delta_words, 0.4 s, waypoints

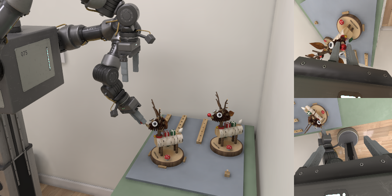R -65 308 982, 0 100 0, -27 0 -96, 110. L -34 579 1125, 59 81 5, -58 38 72, 18. Base. Camera 1662, -1 38 92, 100 2 0

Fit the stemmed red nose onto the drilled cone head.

R right 0 tipaway 0 L right 6 down 6 away 2 close 5 B500500500
